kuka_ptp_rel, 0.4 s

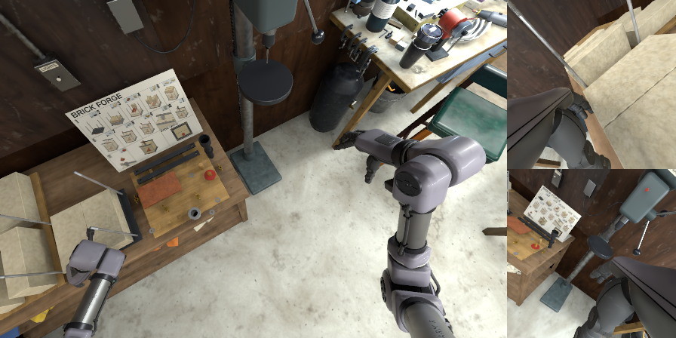R joints 13 22 134 39 -105 -4, 450 -270 392, 0 0 -100, 87 50 0, 96, tips 15 -12 123, 26 105 124, 5 106 125, -16 106 122, -40 102 103. L joints -26 31 89 -2 -82 125, 189 573 65, 0 0 -100, 42 -91 0, 77, tips 15 -1 124, 25 -93 125, 5 -92 125, -15 -93 122, -38 -92 108. Torso joints 786. Base. Head 0 68. Camera 216 0 934, 37 0 -93, 0 -100 0

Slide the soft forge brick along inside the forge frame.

R: PTP_REL {A1 -0.04, A2 0.05, A3 0.03, A4 0.03, A5 0.02, A6 0.03}
L: PTP_REL {A1 -0.75, A2 -0.01, A3 0.72, A4 -0.05, A5 -0.11, A6 0.38}
L: GRIP(76.6)
L: SET_index({index_x -0.1, index_y 1.2, index_z -0.9})
